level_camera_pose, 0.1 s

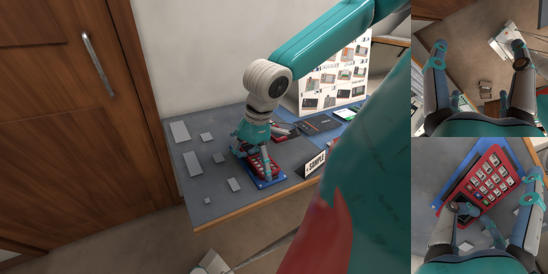R 122 332 281, 2 100 -3, -93 0 -36, 5, tips 0 -8 112, 90 0 113, 0 10 112, -90 0 114. L -407 -36 42, 0 100 0, 71 0 71, 126, tips 0 73 123, 73 0 123, 0 -73 123, -73 0 123. Base. Head -45 43. Camera 1162, 0 68 73, 100 0 0
R530583320502600497407500464005t500500500i500500500m500500500r500500500 L398491261500600500571500571126t500500500i500500500m500500500r500500500 B500500500 E500500

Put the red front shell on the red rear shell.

R530584320502600497407500464000t500502498m500497498r496500497
